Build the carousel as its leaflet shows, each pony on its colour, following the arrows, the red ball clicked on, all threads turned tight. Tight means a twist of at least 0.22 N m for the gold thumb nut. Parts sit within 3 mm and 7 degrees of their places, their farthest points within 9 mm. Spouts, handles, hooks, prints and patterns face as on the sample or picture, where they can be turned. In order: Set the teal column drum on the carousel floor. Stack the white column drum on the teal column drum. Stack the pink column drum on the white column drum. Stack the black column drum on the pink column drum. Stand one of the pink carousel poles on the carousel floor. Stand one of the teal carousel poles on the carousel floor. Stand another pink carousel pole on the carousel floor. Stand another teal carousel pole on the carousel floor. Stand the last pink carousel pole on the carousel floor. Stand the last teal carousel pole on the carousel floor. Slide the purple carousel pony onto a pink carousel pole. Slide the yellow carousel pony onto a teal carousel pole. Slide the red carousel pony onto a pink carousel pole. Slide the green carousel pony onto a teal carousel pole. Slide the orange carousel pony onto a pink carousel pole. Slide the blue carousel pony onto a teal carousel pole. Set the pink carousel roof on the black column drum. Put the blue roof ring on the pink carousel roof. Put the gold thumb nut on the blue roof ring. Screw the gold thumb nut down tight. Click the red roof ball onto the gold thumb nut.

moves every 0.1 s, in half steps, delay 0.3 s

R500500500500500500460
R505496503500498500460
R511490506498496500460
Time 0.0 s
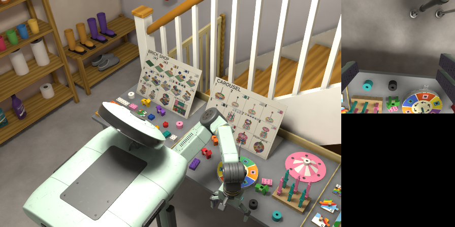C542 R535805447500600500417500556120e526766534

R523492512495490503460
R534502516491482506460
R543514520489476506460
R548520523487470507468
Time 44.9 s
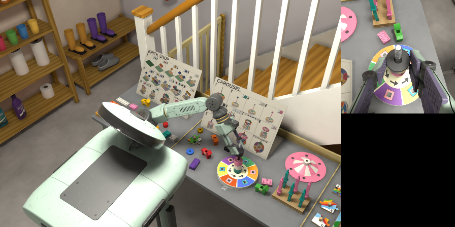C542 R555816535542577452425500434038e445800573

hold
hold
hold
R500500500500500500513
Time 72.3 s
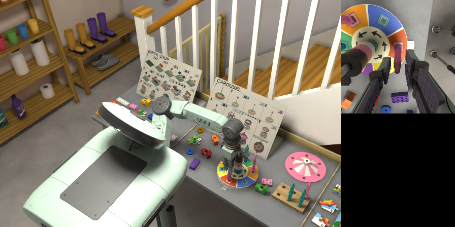C542 R545820519501600501437501422024e471774569

R575470466500500500506
R593478457
R601486453500502500500
R601490453
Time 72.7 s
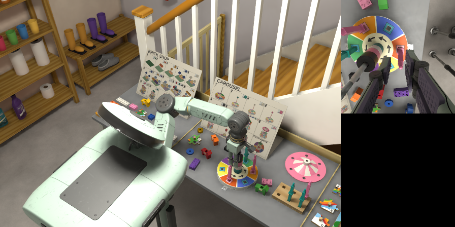C542 R557810513500600501437501423025e481768564

R603492453
R601496455
R605498452
R605500452500502498500
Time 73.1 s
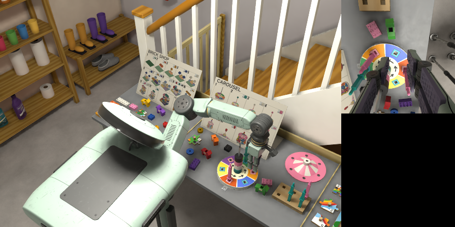C542 R575808505499600501436500423030e502764554

R601504455
R595512456
R586518462
R560524474
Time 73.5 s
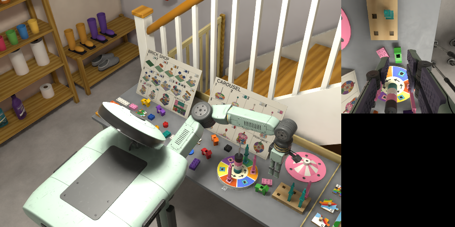C542 R596807495499600500435499424030e521765540

R534524487
R514516497
hold
hold
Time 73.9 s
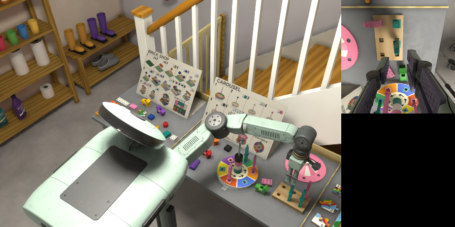C542 R609811489499600500435500424030e531769530

hold
R500510500
R500524498
R500544500
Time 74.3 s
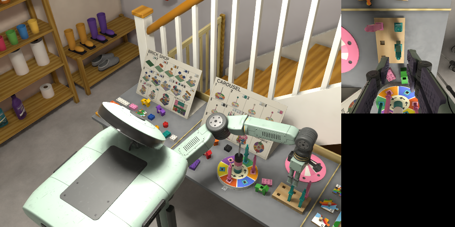C542 R610812489500600500435500424030e531769530

R500556500
R500562500
R500556500498500500492
R500542500
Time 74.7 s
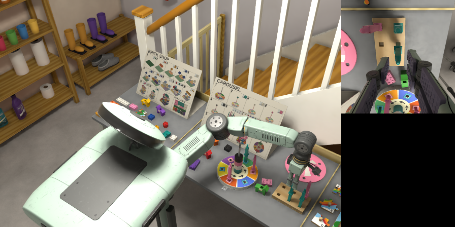C542 R610822489500600500435500424030e532773532

R500526500500500500500
R500512500
hold
hold
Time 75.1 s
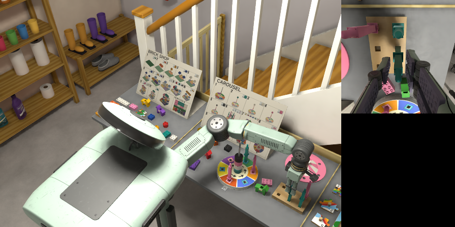C542 R610829489500600500435500424022e532777534

R500498500500500500478
hold
hold
hold
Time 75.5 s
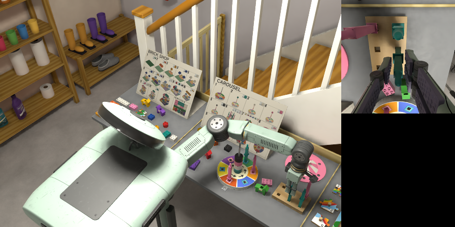C542 R610830489500600500435500424018e532777534

hold
hold
hold
hold
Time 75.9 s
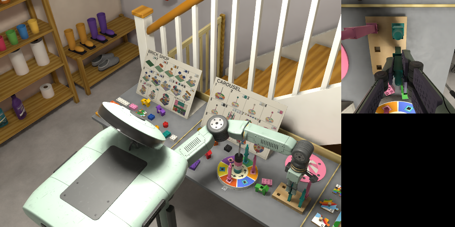C542 R610829489500600500435500424011e532777534

hold
hold
R500488500
R498472500
R491454504500504500500
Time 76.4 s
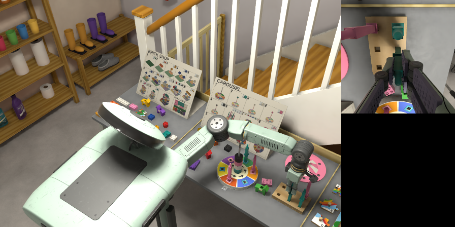C542 R610829489500600500435500424011e532777534

R480444512500508500500
R456444525500516500500
R431450541500522500500
R412462550500526502500
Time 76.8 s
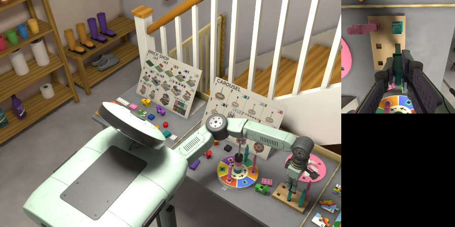C542 R608821490500600500433500425011e530773534

R407474556500528502500
R403484556500530502500
R403490556498530502500
R403500556499528504500
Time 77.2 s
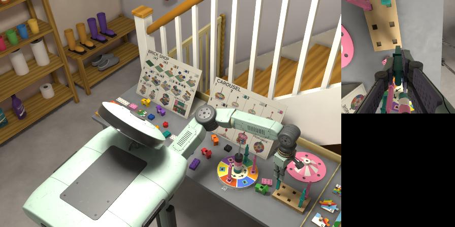C542 R592813499501600500421501438011e516769547

R407512554501528504500
R421530545500526502500e428534549
R440544535500522502500
R465546519498514502500
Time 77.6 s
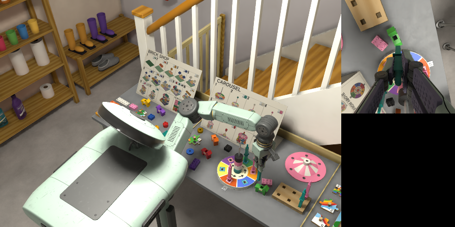C542 R570813512501600501409501458011e498770559

R485534507
R496520501
hold
hold
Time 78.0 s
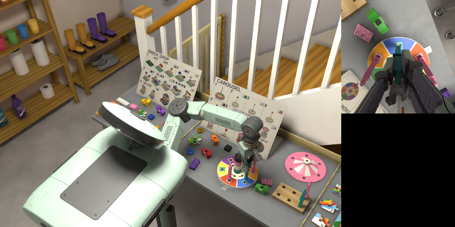C542 R564821516500600500406500466011e490777565

hold
R500508500
R500518500
R500526500
R500528500
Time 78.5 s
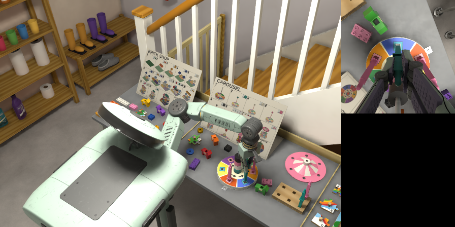C542 R564822516500600500406500465011e490777566

R500528500
R500526500
R500524500
R500520500
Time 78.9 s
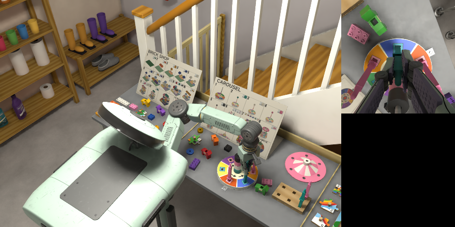C542 R564828516500600500406500465011e490780566

R500514500
hold
hold
R500508500
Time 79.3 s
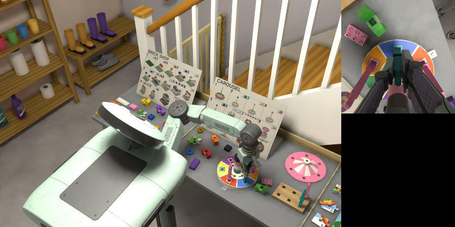C542 R564830515500600500406500465011e490781567

R500502500500500500513
hold
hold
hold
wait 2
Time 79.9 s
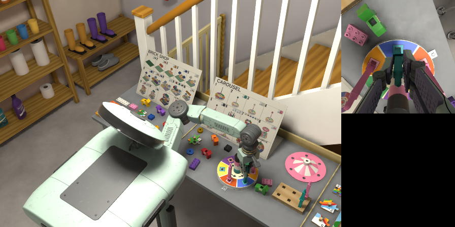C542 R564830515500600500406500466024e490781567

R500486500
R500470500
R500448500
R500434500
R507434496500502502500
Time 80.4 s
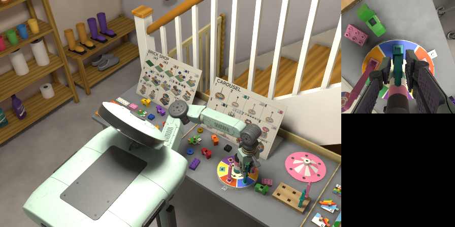C542 R564828515500600500406500465024e490780566

R517446493500506502500
R536462487500516500500
R553472481500526500506
R566482474500532500500
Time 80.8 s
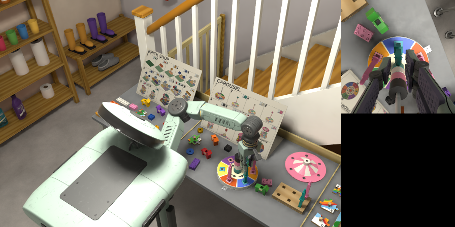C542 R565815515500600500406500466024e492774564

R572486471500536500500
R576488470500536500500
R578490470500538500500
R578494470502538498500
